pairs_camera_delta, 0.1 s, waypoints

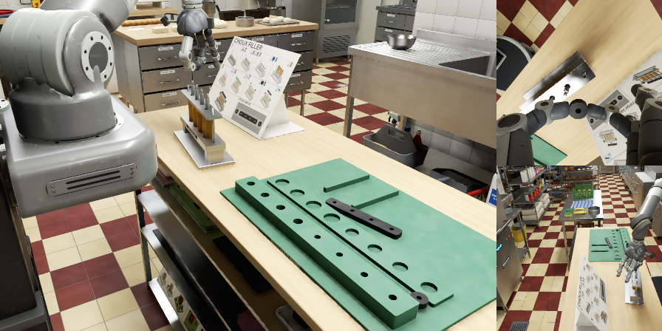R -162 -303 1323, 1 89 45, 31 -43 85, 23, tips 0 -26 158, 30 94 177, 0 21 160, -30 94 176. Base. Camera 1375, 0 -90 -44

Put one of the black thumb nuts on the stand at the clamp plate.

position x=-29 y=+12 z=+31 rotation rx=+0.6 ry=-1.0 rz=-0.5 grip=-14 thumb thumb_x=+0 thumb_y=+7 thumb_z=-3 index index_x=+0 index_y=+0 index_z=+0 middle middle_x=+0 middle_y=-10 middle_z=-5 ring ring_x=+0 ring_y=+0 ring_z=+0 | base forward=+0 left=+0 turn_left=+0.1
